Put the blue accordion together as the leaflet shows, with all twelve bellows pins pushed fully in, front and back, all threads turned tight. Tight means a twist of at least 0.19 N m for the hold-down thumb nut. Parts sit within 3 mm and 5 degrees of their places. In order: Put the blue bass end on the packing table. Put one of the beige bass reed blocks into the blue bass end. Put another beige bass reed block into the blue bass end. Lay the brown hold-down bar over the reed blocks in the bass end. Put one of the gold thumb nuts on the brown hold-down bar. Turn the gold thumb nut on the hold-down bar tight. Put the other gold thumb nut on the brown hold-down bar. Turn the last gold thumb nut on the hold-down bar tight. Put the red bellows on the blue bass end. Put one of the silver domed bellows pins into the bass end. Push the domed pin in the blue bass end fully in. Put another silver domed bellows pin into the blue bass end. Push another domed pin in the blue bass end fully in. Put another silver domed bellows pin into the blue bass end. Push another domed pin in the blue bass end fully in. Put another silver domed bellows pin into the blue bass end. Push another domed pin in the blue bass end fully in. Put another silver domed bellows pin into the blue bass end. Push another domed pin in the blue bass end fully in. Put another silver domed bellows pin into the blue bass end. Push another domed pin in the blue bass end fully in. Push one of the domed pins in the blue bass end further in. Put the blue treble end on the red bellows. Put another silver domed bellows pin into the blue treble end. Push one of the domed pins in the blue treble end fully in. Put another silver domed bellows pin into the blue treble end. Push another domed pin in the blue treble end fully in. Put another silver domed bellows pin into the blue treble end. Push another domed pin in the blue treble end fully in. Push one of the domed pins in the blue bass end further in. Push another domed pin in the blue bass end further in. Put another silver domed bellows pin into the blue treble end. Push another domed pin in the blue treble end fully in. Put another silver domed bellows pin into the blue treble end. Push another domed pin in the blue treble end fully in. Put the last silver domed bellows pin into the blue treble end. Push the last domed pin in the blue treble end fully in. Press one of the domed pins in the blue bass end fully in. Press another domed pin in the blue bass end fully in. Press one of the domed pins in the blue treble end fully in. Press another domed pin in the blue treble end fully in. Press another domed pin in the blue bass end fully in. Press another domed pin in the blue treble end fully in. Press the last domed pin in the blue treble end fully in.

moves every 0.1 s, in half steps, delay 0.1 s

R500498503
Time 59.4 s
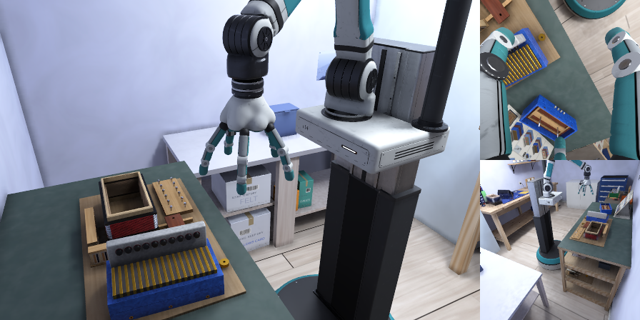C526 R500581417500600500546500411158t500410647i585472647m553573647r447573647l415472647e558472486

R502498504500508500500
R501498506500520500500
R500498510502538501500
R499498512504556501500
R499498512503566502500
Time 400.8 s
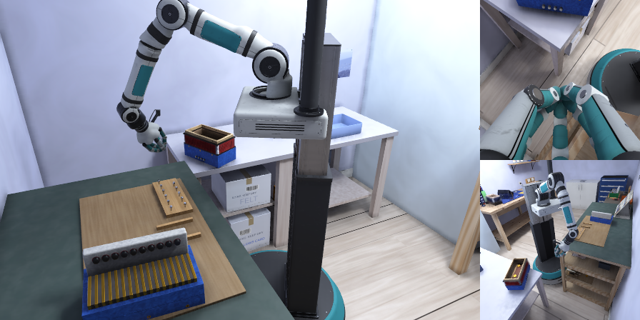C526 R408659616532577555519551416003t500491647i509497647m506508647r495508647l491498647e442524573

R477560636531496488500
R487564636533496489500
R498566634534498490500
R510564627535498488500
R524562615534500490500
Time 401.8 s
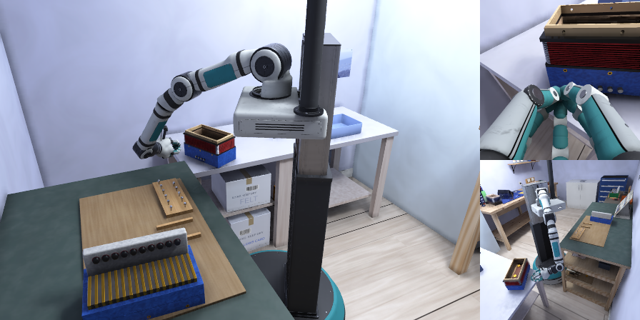C526 R418687677546529584533582454003t500491647i509497647m506508647r495508647l492497647e450592595

R535520537511500498500
R517508517
hold
Rt501512493r512486489l514504491
hold
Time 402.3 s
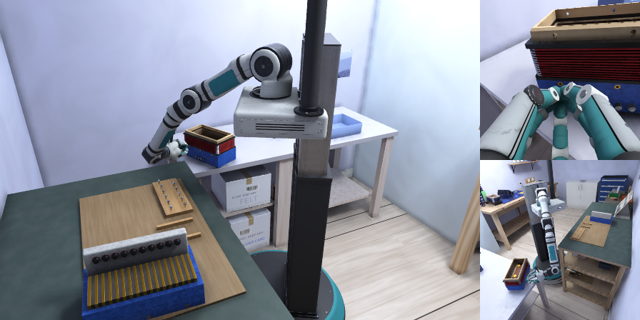C526 R423690682546524585534584458003t500491647i509497647m506508647r495508647l492497647e454599596

hold
R502498501
R503498502t501510494i486505491m490488490r510488490l512504492
R508500506500498500500t501509495i488505492m490489492r509489492l510503494
R509500509t501509496i489504493m491490493l509503495
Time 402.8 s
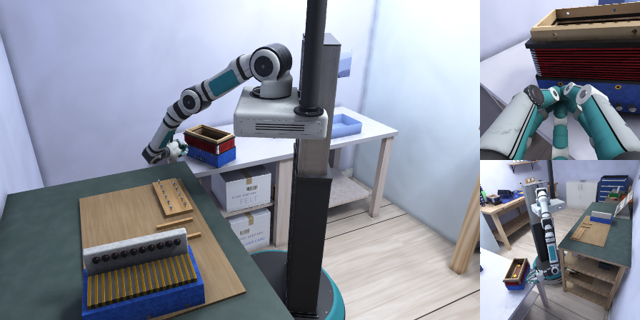C526 R423690683546524586534584458003t500491647i509497647m506509647r495508647l491497647e454598596

R510502510501498498500t501508496m492491493r508490493
R509502509t501508496i490504494l508502495
R507500507t501508496m493491493r508491493
R504498505t501507496i491503495m493491494l508502496
R505500503t501507496
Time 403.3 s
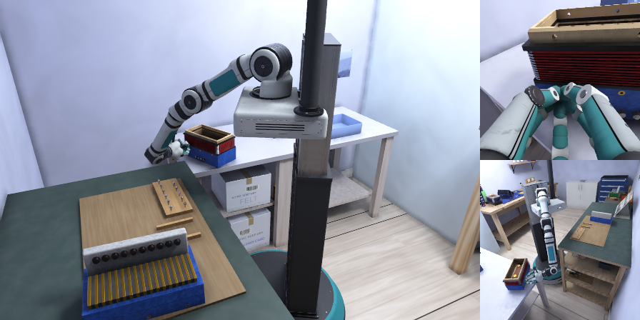C526 R425690685545523586535584459003t500491648i509497647m505509647r494508647l491497647e455600597

Rt501507496l507502496
R505498503t501507496l507503496
R502498504t501507496m494491494r508492494
R503498502t501507496
Rt501507496
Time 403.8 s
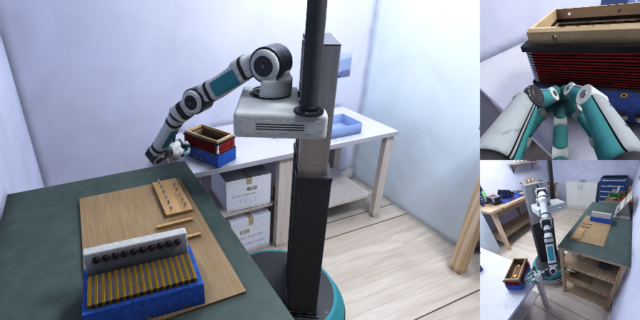C526 R425691686545523586535584459003t500491647i509497647m506509647r495509647l491497647e456600598

hold
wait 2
R501498498
hold
R502498497
hold
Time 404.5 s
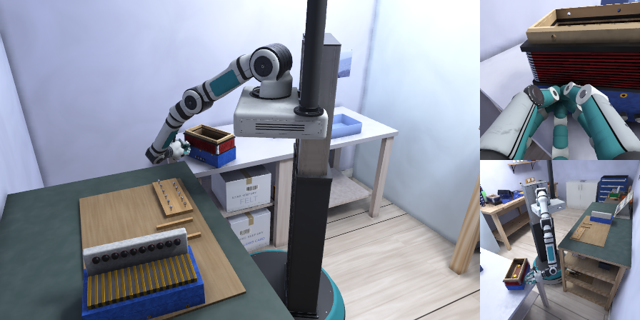C526 R425691686545523586535584459003t500491647i509497647m506509647r495509648l490497647e456600598

hold
R503498502
R504500505
R504502508
R503502510
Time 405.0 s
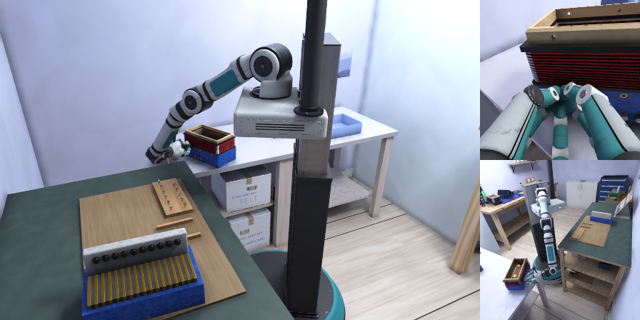C526 R425691686545523586535584459003t500491647i509497647m506508647r495509648l490497647e456600598

R504502508t501507497i492504495m493492494r507491494l507501496
hold
hold
hold
Rt501505497i494503496m495494495r505493495l505502497
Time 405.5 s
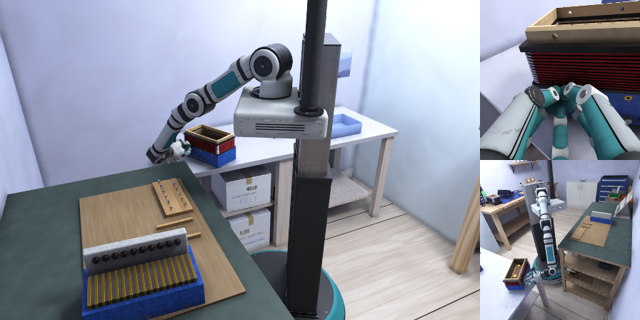C526 R426691687545523586535584459004t500491648i509497647m506509647r494509648l490497647e458603598

Rt500502499i498501499m498498499r502498499l502501499
Rt500499500i501500500m500501500r500501500l499500500
hold
Rt500499500i501500500m500500499r500500499
R500498500t500499500i501500500m501500500r500500499l499499500
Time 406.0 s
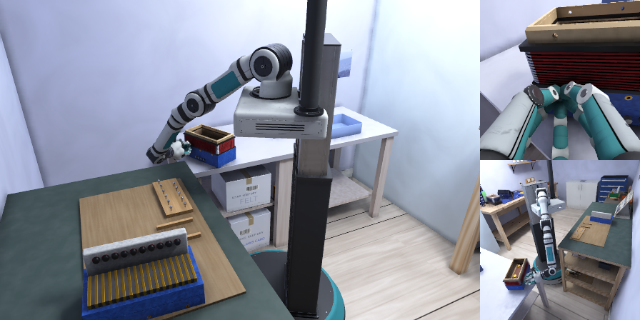C526 R426692687545523586535584459007t500490648i510496647m507510648r494510648l489497648e458603598

Rt500497500i503499500m502502500r498502500l497499500
R501498498t500492499i507498499m504505499r496505499l494498499
Rt500494498i505499499m503503499r497503499l496499499
Rt500497499i503499500m501502499
R501498498
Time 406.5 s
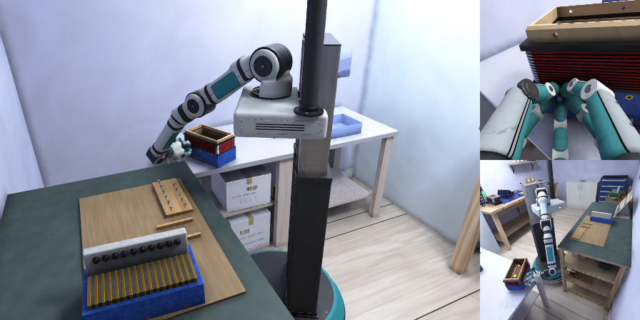C526 R425692687545523586535584459017t500483647i516495646m510513646r491514647l485495647e458603597

Rt500501500
Ri499500500r500499500
R500496497
R494496488498500503500
R487498481494502505500
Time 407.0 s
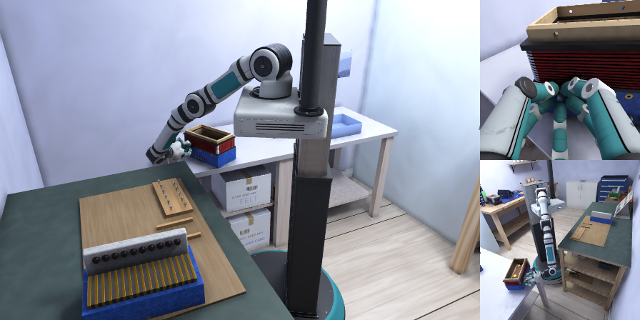C526 R425692686545524586535584458016t500484647i515495646m509514646r490513647l484495647e457602597

R488502479493502507500
R495508479493502507500m500499501
R503514485494502505500
R511520491
R516516499
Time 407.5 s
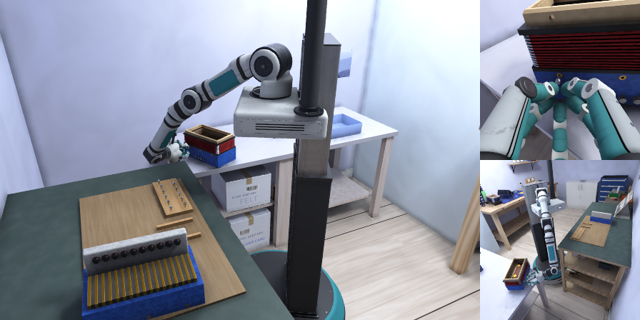C526 R424695682545531584530583453016t500484647i515495646m509513647r490513647l484495647e455600596

R515506506
R510498510
R505494511
R505494511
R506496509
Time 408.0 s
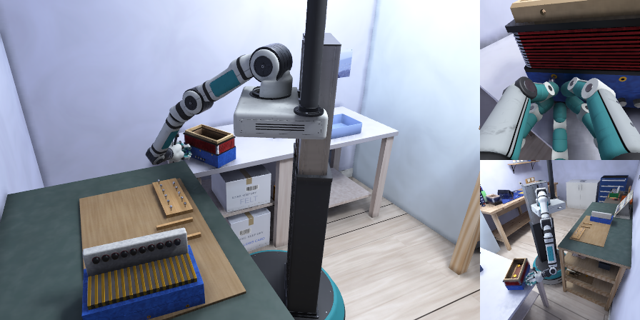C526 R426696685545531584530583453016t500484647i515495646m509513647r490513647l484495647e456600598

R507498505
hold
hold
hold
R495494489
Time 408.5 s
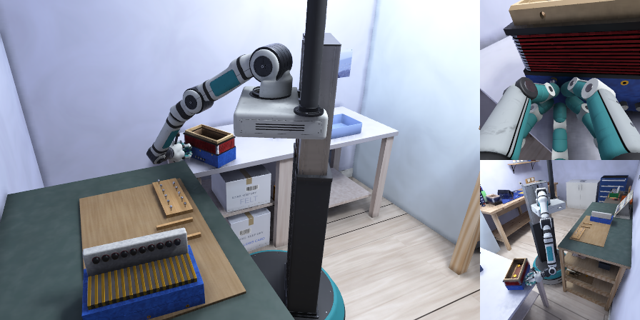C526 R426696685545531584530583453015t500485646i515495646m509513647r490513647l484495647e456600598

R487490476t500498501
R476482458t500499501
R465474443498498503500
R447462426493498507500t500501500
R434452414486496510500
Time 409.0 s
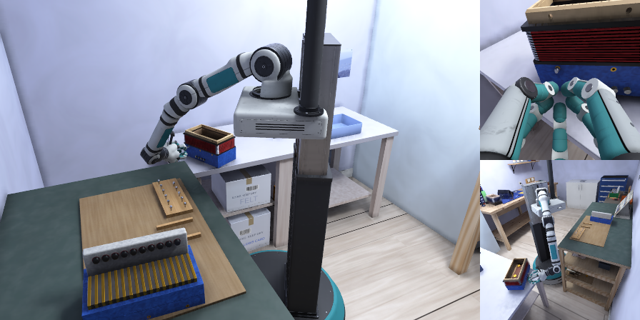C526 R420692675543532584529583453016t500483647i515495646m509513647r490513647l484495647e451594595

R427444399481496513500
R428438387478496517500
R436436376477496518500
R449436371477498518500
R465436367476500517500
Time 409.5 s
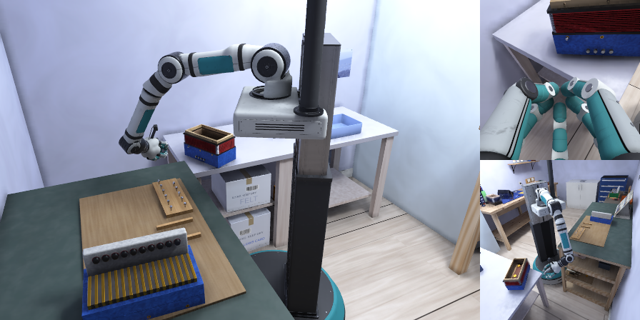C526 R399676643533554578520577439015t500484647i515495646m509513647r490513647l484495647e437559580

R476436365476500517500
R488438361477500515500
R498440358478502514500
R508442358478502514500
R516444360477502515500
